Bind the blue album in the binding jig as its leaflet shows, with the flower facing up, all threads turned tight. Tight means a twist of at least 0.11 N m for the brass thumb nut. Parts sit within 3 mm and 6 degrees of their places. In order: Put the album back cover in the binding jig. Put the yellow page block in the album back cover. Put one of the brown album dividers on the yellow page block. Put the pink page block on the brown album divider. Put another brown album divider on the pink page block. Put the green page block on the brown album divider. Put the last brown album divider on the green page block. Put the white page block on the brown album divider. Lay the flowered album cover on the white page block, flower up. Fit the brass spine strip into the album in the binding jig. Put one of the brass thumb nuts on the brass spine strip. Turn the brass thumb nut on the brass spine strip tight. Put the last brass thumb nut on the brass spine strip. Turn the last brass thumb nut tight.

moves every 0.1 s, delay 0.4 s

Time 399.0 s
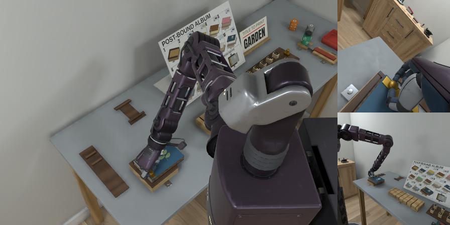C551 R481762395500600500434500425007t513525590i515552592m506537554r492534548l482534544e522663441

R499500500500507500500
R499500500500513500500r500501499e501500500
R499500500500511500500
hold
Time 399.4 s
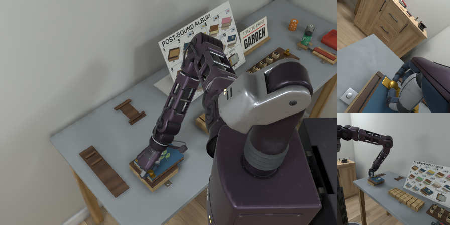C551 R481762395500600500426500432007t512525590i515552592m506538553r492535548l482535543e524664441

hold
hold
R499500501500512499500
R499500501500522499500
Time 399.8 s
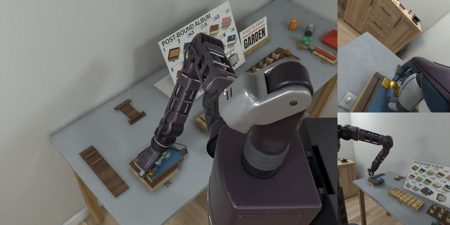C551 R481762395499600500419499441007t513525590i515552592m506538553r492536547l482535543e524664441

R499500501501518500500
R499500502501508500500t504513494i502487493
Rt502505498i501495498
Rt501499500i500501500
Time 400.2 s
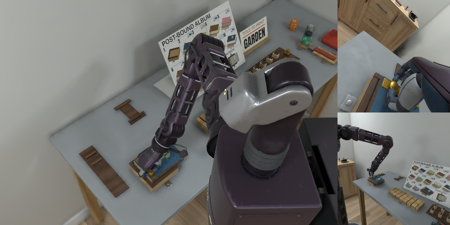C551 R481762395500600499411500454007t513525590i515552592m506538553r492536547l482535543e524665440

Rt501497500i500503500
R499500500t500494501i500505500
Rt499495501
Rt500499500i500504500m500500501r500499501l500500501
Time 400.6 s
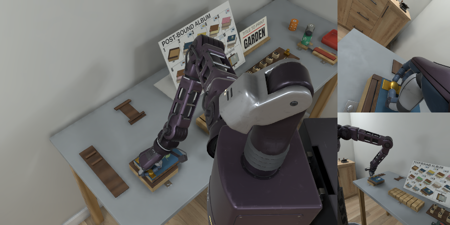C551 R481762395500600500408500460008t513524591i515552592m506538553r492536547l482535543e524665440

Rm500499505r500498503l501498502
R500499499500497500500t501501499i499501499m500500505r500499505l500498504
R500499499500482500500m500500505r500499504l500499503
R500499499500468500500t501500500m500500505l500500502
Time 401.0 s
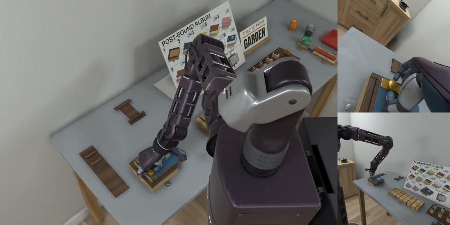C551 R481762395500600500408500460016t512519591i515557592m506538553r492536547l482535543e524665440

R499500499500468499500r500500502l500501503
R499500498500476500500
R498499498500482500500r500500502l500500502
R500499498500482500500m499500501
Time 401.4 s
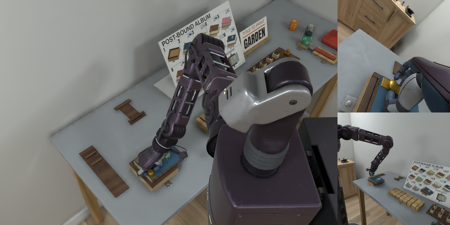C551 R481761395500600500420500440015t513520590i514558591m506537559r492534552l482533546e524664441

R499499500500484500500r500500502
R500500500500490500500l501499501
hold
hold
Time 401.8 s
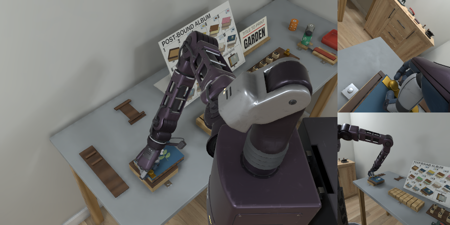C551 R481761395500600500442500418015t514520591i514558591m506537562r492534554l482533549e518662440

Rt500501500i500499500
Rt501505500i501495501
hold
Ri501495500
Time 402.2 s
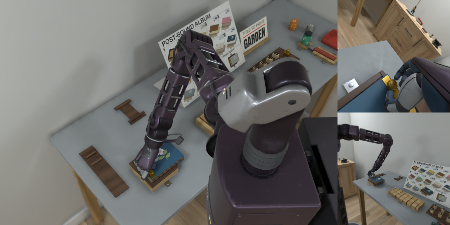C551 R481761395500600500450500414015t514520591i514558591m505537562r492534555l482533550e516661440

Rt500499500i500494500
R500499498500502499500t500501499i500495498
R500500498500505499500t501510495i502488494m501500498r500500498l500500498
R500500499500510500500t502519490i504483488m501500497
R501500499500515500500t502520489i504482488r500500497
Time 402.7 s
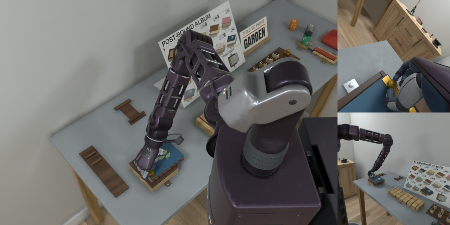C551 R481761395500600500450500414009t515524591i515554592m505537562r492534555l483533550e516661440

R501500499501519500500t503522488i504481487m500500497l501500498
R500499499501522500500r500500498
R500499500500524500500t506521488m500500497r500500498l501500498
R499499500500525501500i504480487r499500498l500500498
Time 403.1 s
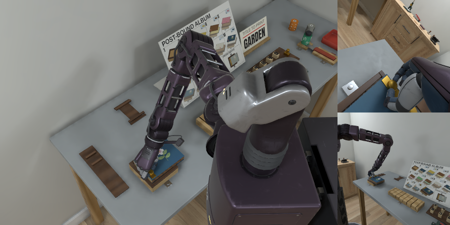C551 R481762395501600500441500419007t513524590i515552591m506537560r492534554l482533548e519662440

R499499500500525501500e503504499
R499500500500525500500m500500498r500500498l500500498
R499500500501521500500
R500500500501513500500
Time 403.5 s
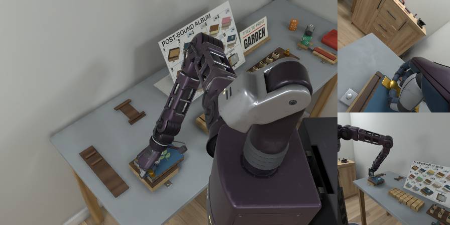C551 R481762395501600500419501442006t510526590i516552592m506537557r492534551l483533546e526665441

Rt507513493i502487493m500500499
Rt502502499i500497499m500500501r500500501l500500501
Rt500498500i499502500
R500500498t499495501i496504500
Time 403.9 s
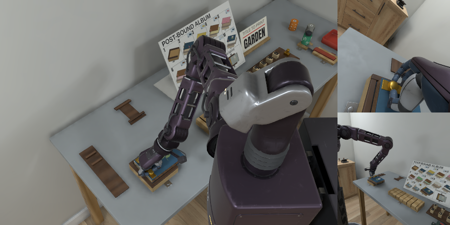C551 R481762395500600500405500469006t509526590i516551592m506537555r492534549l483533544e526667440

R500499498t500493501i498507500m500500501r500500501l500500501
Rt503494501i498506500m500500504r500500502l500500502
Rt504499499m500500505l500500502
Rt504501499i499501499m500500505l500500503
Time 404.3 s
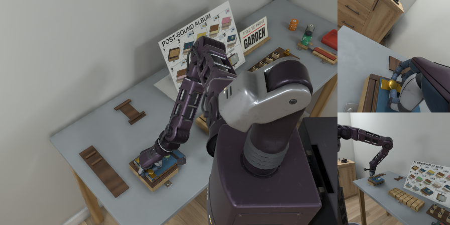C551 R481762396500600500404500471008t509525590i517553592m506537555r492534550l482533545e526667440

R500500499500494500500r500500502
R500500499500479500500l500500502
R499499499500470500500m500500501
R499499500500473500500r499500502l500500501
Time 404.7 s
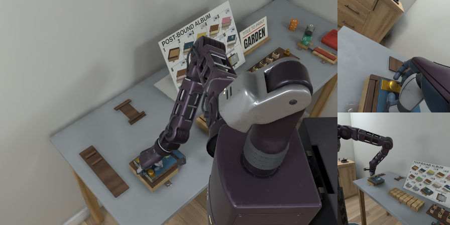C551 R481761395500600500404500471016t512519591i515559592m506537560r492534552l482533547e526667440

R499499499500480500500t501500500
R500500498500483499500
R499500498500484499500r500500501
R499499498500484500500
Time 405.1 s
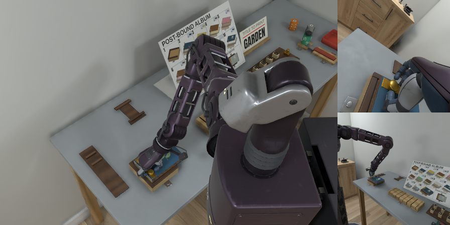C551 R481761395500600500417500445015t513520590i514559591m506537562r492534553l482533549e525664441

R499499499500485500500
R499500499500485500500
R500500499500485500500
R500500499500484500500
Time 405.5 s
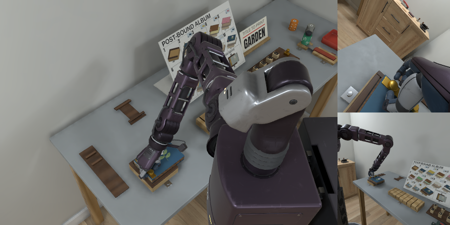C551 R481762395501600500433501426015t514520590i514559591m506537562r491533555l482533550e521663440

R500500500500486500500e490498498
R500500500501491499500
hold
R500499499500500500500
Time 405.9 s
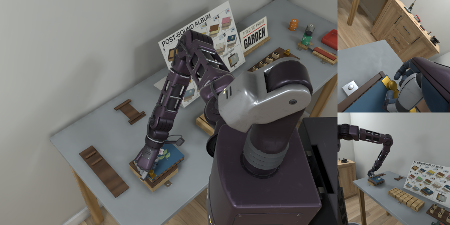C551 R481761395500600500451500413015t514520590i514559591m506537562r492533555l482533550e514660440

hold
hold
Rt500505500i500495500
hold
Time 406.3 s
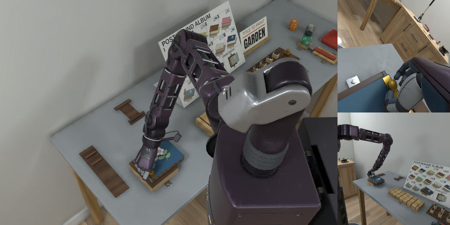C551 R481761395501600500461501408015t514520590i514559591m506537562r492533555l482533550e512660439

R500499498
Rt500501500i500495500
Rt500497500i501495500
Rt500498500i500499500
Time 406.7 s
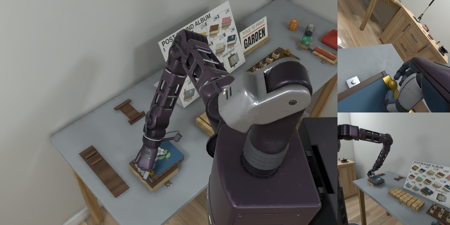C551 R481761395500600500460500408010t514523590i514555591m506537562r492533555l482533550e512660439

R500500499t501508497i501493496m500500499r500501499l500500499
Rt502517493i503486491m500500497r500500498l501500498
Rt502521489i504482488r500500497
Rt502519490m500500497l501501498
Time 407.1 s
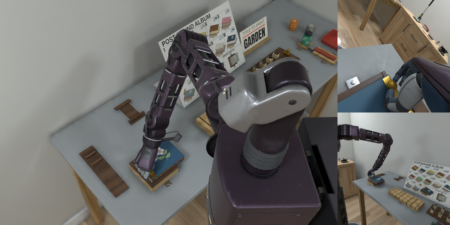C551 R481761395500600500460500408010t514522591i515552592m506537562r492533555l482533550e512660439

Rt502521489i504480487m500500497r500500498l501500498
R500499499500502500500r500500498
R500500499500506500500m500500497r500500498l500500498
R500500498500514500500r500500498l500500498
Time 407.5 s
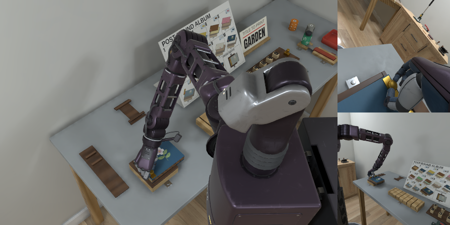C551 R481761395500600500460500408007t514525590i515552591m506537559r492534553l482533548e512660439

R500501498500520500500
R500501499501520500500t504521488m500500498r500500498l500501498
R500501499501519500500
R499501500501519499500
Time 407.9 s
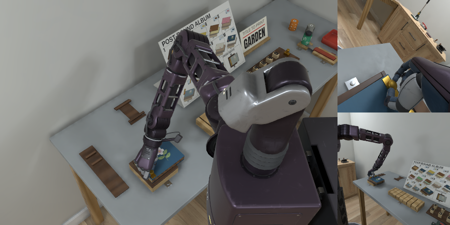C551 R481761395500600500452500413007t513525591i516552592m506537556r492533550l482533545e515661440

R499501500500522499500m500501499r500501499l500501499
R499501500500524500500
R499501500500525501500
R500500499500523501500e502504499
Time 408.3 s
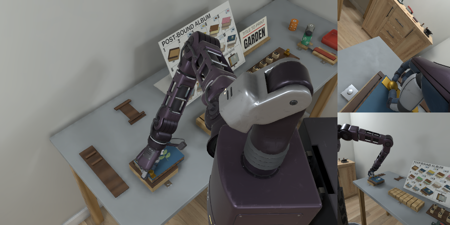C551 R481761395501600500427501432007t509525591i516552592m506537554r492533549l482534543e523664441

R500500499500514500500t510520488m500500499r500501499
R500500499500505500500t507514493i501486492
Rt503503499i500496499m500500501r499500500
Rt500498500i499502500m500500501r500499501
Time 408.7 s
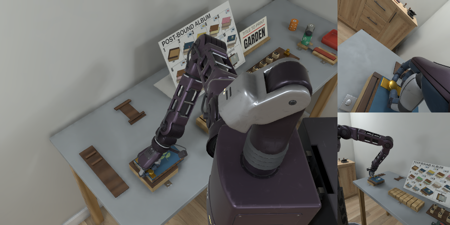C551 R481761395500600500410500456006t508526590i516551592m506538553r492534548l482535543e526666440

Rt499496500i498504500
Rt499494500i499507499m500500501l500500501
Rt503494500i499506499m500499504r500500503l500500502
Rt504498500i498504500m500500505l500499502
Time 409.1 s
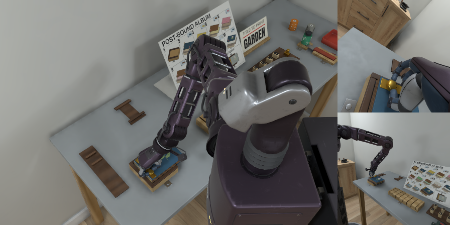C551 R481762395500600500409500460007t509525590i517552592m506538553r492534548l482535543e526666440

Rt505500500i498501500m500500505r500500506l500498505
R500500499500496500500m500500505l500499503
R500499499500481500500l500500503
R500499499501469500500r500500502l501500503
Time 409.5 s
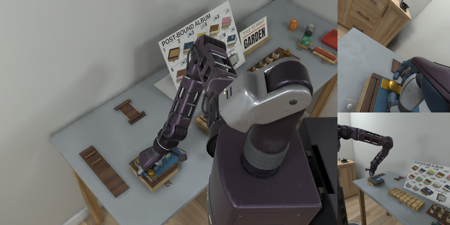C551 R481761395500600500409500460016t510519590i516559591m506537557r492534550l482534544e526666440

R499499499500472500500
R498499498500480500500l500500501
R499500498500485500500t501500500
R499500498500486500500m499500501
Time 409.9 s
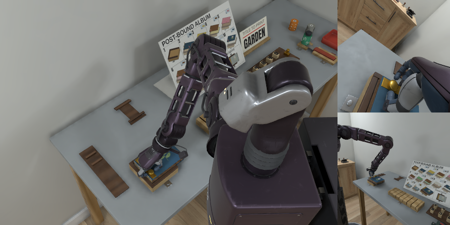C551 R482761395501600501421501439015t513520590i514559591m506537562r492534555l482533549e525664441

R500500499500486500500
R500499500500487500500
R500500500500491499500
hold
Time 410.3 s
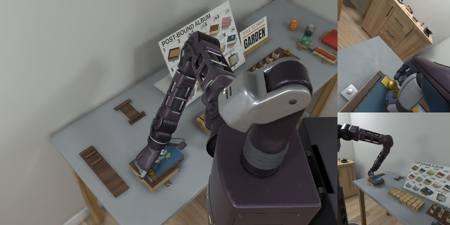C551 R481761395500600500438500421015t514520590i514559591m506537562r492534555l482533550e519662440

hold
hold
R500489499501499501500t500498500i500502500
R500480499
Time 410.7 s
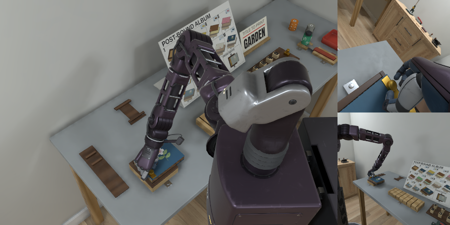C551 R481761395500600500449500414015t514520590i514559591m505537562r492534555l482533550e515661440

R500484499
R500494499e505497501
Re506502501
hold
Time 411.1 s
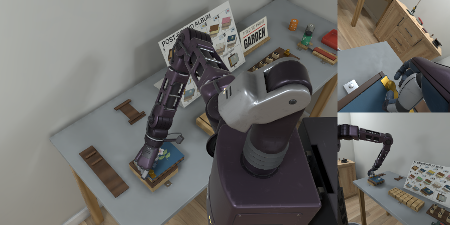C551 R481757395500600501450500413017t514519590i514560591m505537563r492534555l482533550e515657440

R499499499500501500500e506502501
Re508503501
hold
hold
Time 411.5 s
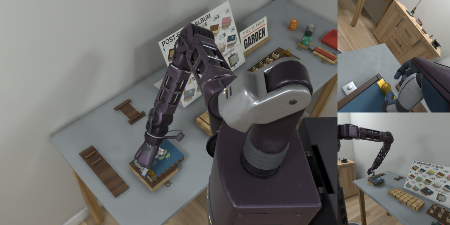C551 R481756395500600501450501413018t514518590i514561591m505537563r492534555l482533550e517656441

Re506502500
R500496499t499494500i499507500
R499487502503500502500t498487506i498517509
R496476502505499505500t499483512i498524513
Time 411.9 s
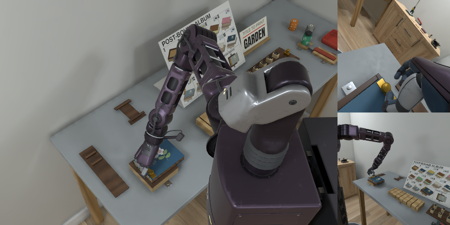C551 R481756395500600501449500414018t514518590i514561591m505537563r492534555l482533550e518657441

R494467503507500507500t499479512i500520510
R492460506510501510500t500483507
R492461507510501510500t500490502i501504500
R493468506508500508500t500495500e525490501
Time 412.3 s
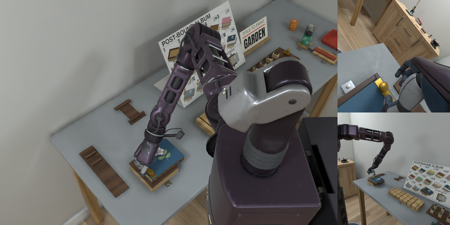C551 R480751397497600504450502413037t513507596i512577601m505537563r492534555l482533550e523655442

R495481503505500505500
R497492501
hold
hold
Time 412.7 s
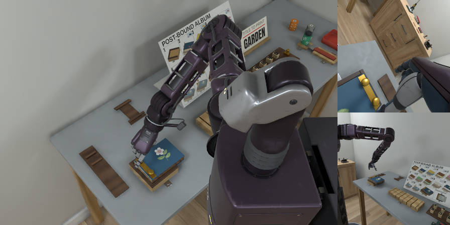C551 R477736400484597517449506414060t513490603i513589604m505537563r492534555l482533550e537650442

hold
hold
R500500498
R500501498
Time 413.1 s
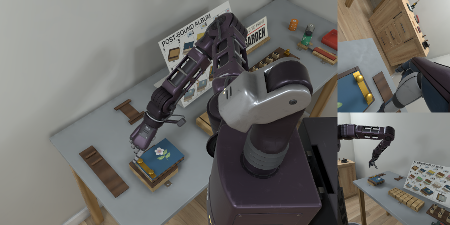C551 R476734401482597518448507415061t513489603i513589604m505537563r492534555l482533550e538649442

hold
hold
hold
hold
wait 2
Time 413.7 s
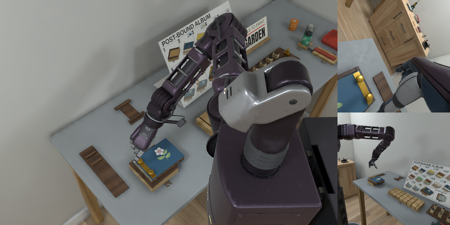C551 R476734401482597518449507415061t513489603i513589604m505537563r492534555l482533550e538650442

hold
hold
hold
hold
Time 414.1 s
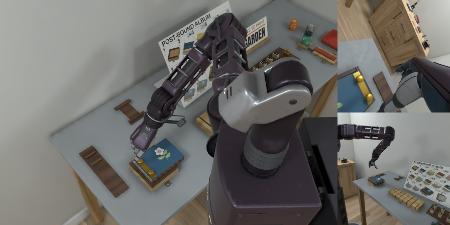C551 R476734401482597518449507415061t513489603i513589604m505537563r492534555l482533550e538650442

hold
hold
hold
hold
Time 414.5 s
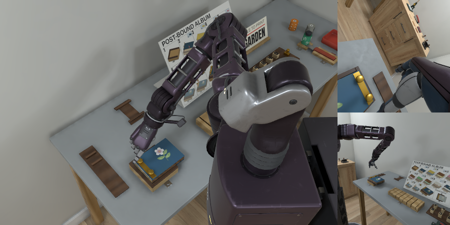C551 R476734401482597518449507415061t513489603i513589604m505537563r492534555l482533550e538650442

done
